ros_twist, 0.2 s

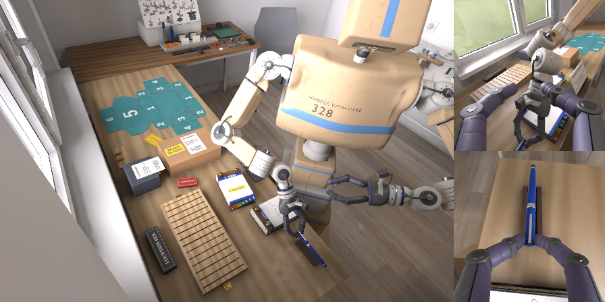R 415 -44 42, 43 49 -76, 75 -66 0, 6, tips 0 -11 145, 0 11 146. L 368 -3 271, -5 -97 -23, -99 8 -11, 29, tips 0 23 146, 0 -23 147. Base. Camera 926 -235 914, -68 -13 -72, -25 96 7

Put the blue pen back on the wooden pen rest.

right_twist: {linear: {x: 0.007, y: -0.011, z: -0.056}, angular: {x: 0.00, y: 0.00, z: 0.09}}
right_gripper: {position: 0.000}
right_thumb: {thumb_x: 0.000, thumb_y: 0.000, thumb_z: 0.000}
right_index: {index_x: 0.000, index_y: 0.000, index_z: 0.000}
left_twist: {linear: {x: 0.000, y: 0.000, z: 0.000}, angular: {x: 0.00, y: 0.00, z: 0.00}}
left_gripper: {position: 0.030}
left_thumb: {thumb_x: 0.000, thumb_y: 0.000, thumb_z: 0.000}
left_index: {index_x: 0.000, index_y: 0.000, index_z: 0.000}
cmd_vel: {linear: {x: 0.000, y: 0.000}, angular: {z: 0.00}}
